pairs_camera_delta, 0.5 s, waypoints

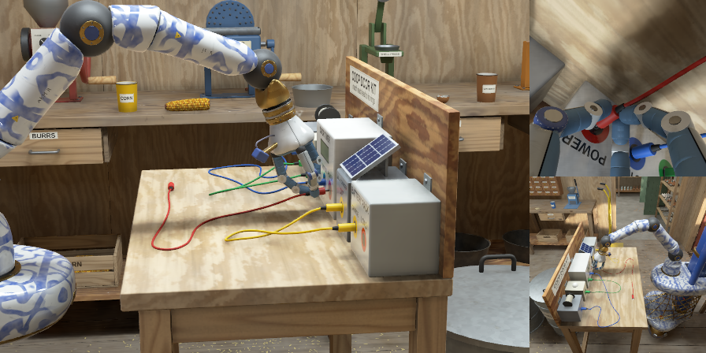R 89 24 1700, 38 89 25, -30 -14 94, 7, tips 0 -15 146, 6 7 143, -6 7 143. Base. Camera 474, -1 -97 -23

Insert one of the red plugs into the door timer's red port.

position x=+2 y=-3 z=+0 rotation rx=+0.1 ry=+0.3 rz=-1.3 grip=-7 thumb thumb_x=+0 thumb_y=+15 thumb_z=-8 index index_x=-11 index_y=-10 index_z=-8 middle middle_x=+10 middle_y=-9 middle_z=-8 | base forward=+0 left=+0 turn_left=+0.0
